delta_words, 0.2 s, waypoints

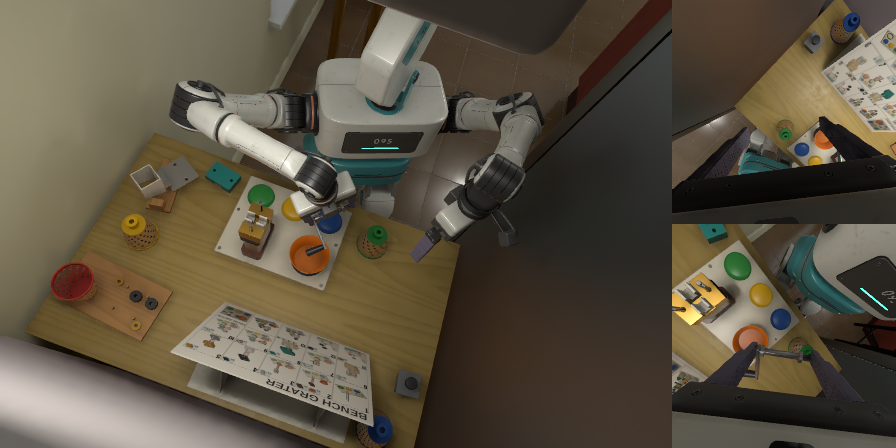R 109 929 448, 22 95 20, 89 -28 36, 97. L 330 812 342, 0 100 0, -81 0 -58, 128. Base. Camera 1171, 12 91 40, 99 -13 0

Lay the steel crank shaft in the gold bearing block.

R left 45 up 25 near 1 tipaway 5 cw 10 tipleft 4 close 12 L right 0 B500500500
